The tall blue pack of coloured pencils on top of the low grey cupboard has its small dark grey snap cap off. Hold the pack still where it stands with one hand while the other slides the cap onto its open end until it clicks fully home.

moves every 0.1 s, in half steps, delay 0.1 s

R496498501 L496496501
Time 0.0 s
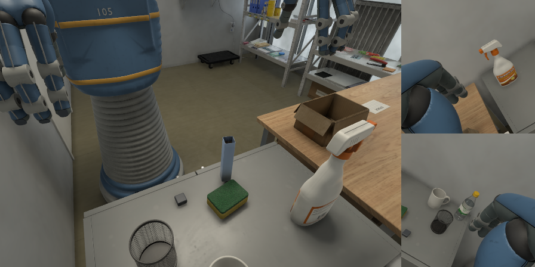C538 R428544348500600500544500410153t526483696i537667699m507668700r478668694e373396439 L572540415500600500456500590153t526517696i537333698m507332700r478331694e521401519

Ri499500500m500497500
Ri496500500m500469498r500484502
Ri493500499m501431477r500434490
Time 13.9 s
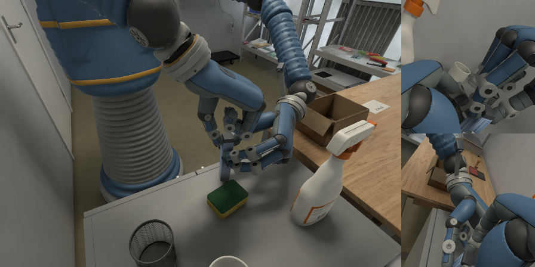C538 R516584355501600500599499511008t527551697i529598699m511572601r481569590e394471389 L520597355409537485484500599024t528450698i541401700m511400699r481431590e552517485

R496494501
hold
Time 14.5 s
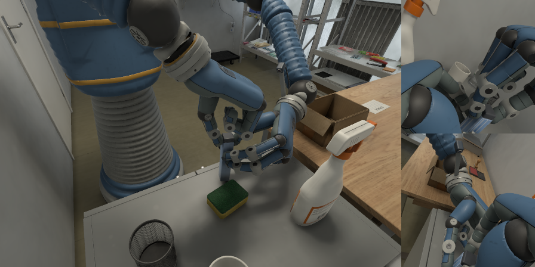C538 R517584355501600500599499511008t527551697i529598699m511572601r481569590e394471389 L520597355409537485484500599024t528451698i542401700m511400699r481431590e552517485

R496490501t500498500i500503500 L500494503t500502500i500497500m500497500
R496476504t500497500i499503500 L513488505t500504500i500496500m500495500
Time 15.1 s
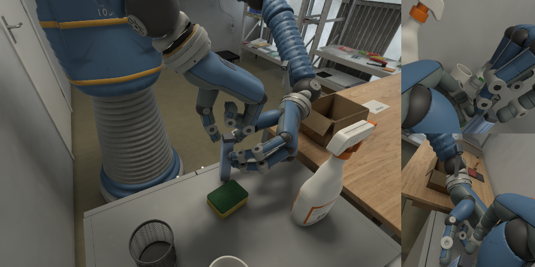C538 R516579355501600500599499511020t526543697i528607699m511570605r481566594e393467389 L524595356409537485484500599040t528458698i542392700m511392699r482433595e553516486

R485366522i500501501m500500504r500499507 L602434522t499501500r500502508
R485382525t501499500m500500504r500500505 L587438520
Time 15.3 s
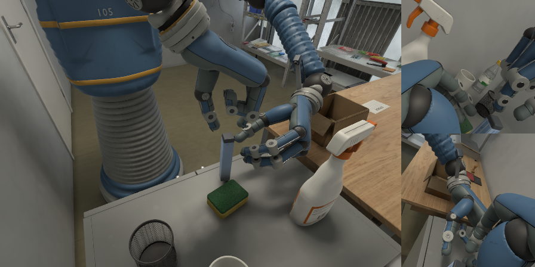C538 R516566356501600500599499511023t526540698i528609699m511569611r482564602e390456391 L535590358409537485483500599043t527459698i542391700m511391699r482434602e553514486

R485406522 L567446517r500501503
R488442514m499500504r500500502 L538464511
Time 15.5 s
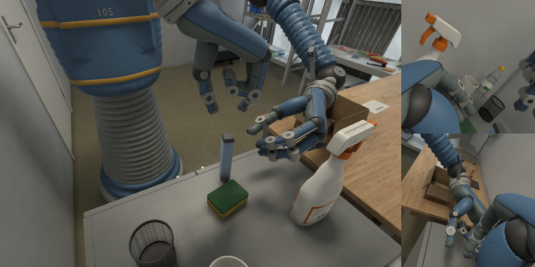C538 R515556358502600499599498511023t526540698i528610700m511568613r482564605e388449393 L543585360409537484483500599043t527460698i542391700m511390699r482436605e553513485

Rm499500504
hold
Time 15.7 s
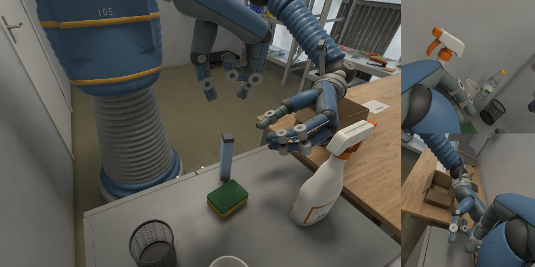C538 R514551359501600499599499511023t527540698i528610700m511568616r482564606e387447393 L547582360409538485484500599043t527460698i542391700m511390699r482436606e553513485

Rm500501503
Rm500502502
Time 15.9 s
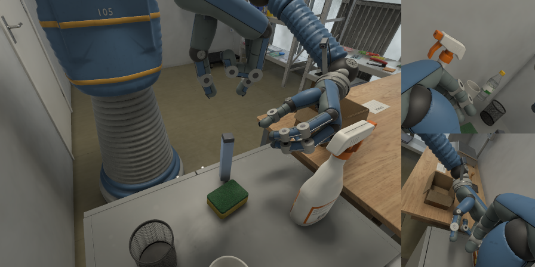C538 R514551359501600500599499511023t527540698i528610700m511568617r482564607e388447393 L547582360409538485484500599043t527460698i542391700m511390699r482436606e553513484

hold
R496496504m500501501
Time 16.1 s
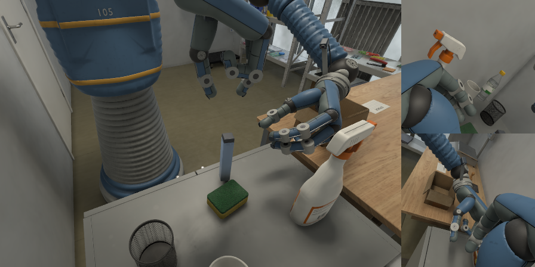C538 R514551359501600500599499511024t527540698i528610700m511570619r482564607e388447393 L547582360409537485484500599043t527460698i542391700m511390699r482436606e553513484

hold
R496496504 L496494504
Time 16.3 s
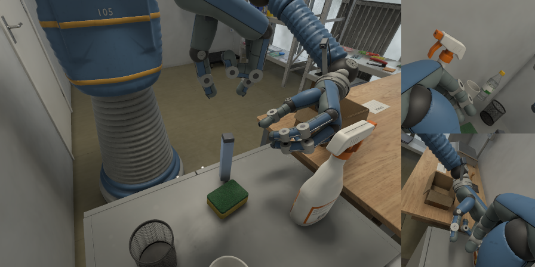C538 R514551360501600500599499511024t527540698i528610700m511570619r482564607e388447393 L547582360409537485484500599043t527460698i542391700m511390699r482436606e553513485

R497496503
hold
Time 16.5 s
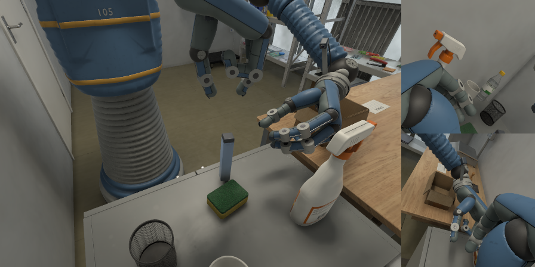C538 R514551360501600500599499511024t527540698i528610700m511570619r482564607e388447394 L547582360409537485484500599043t527460698i542391700m511390699r482436606e553513484

hold
hold
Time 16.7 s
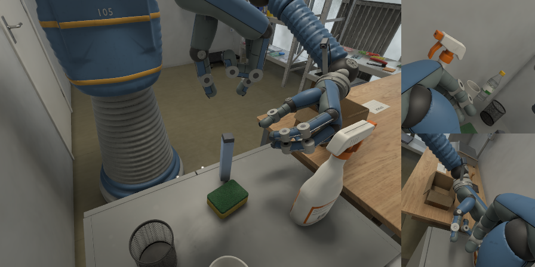C538 R514551360501600500599499511024t527540698i528610700m511570619r482564607e388447394 L547582360409537485484500599043t527460698i542391700m511390699r482436606e553513484

hold
hold
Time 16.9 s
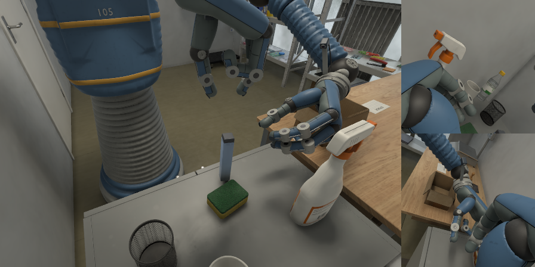C538 R514551360501600500599499511024t527540698i528610700m511570619r482564607e388447394 L547582360409537485484500599043t527460698i542391700m511390699r482436606e553513484

hold
hold
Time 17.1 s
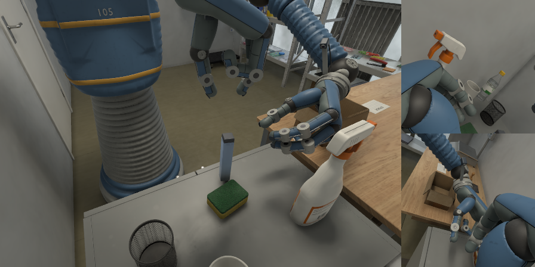C538 R514551360501600500599499511024t527540698i528610700m511570619r482564607e388447394 L547582360409537485484500599043t527460698i542391700m511390699r482436606e553513484

done
